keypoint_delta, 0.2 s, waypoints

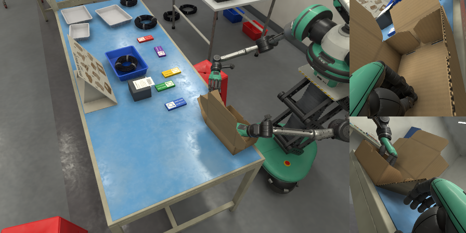R 267 1012 1054, -7 78 -63, -11 -63 -77, 46, tips 15 16 124, 21 78 125, 4 78 125, -13 78 122, -27 80 109. L 320 1028 748, -15 98 10, 81 18 -55, 0, tips 15 -47 122, 22 -50 125, 4 -47 123, -13 -51 122, -28 -53 109. Base. Camera 1794, 1 76 65, 100 -1 0

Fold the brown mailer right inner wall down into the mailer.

R459504480515490478509474482t501498501i500500500m500501500r500501500l500501500 L499513502506501496506503496t505472483i496519491m501506497r500499500l500500500 B500500499
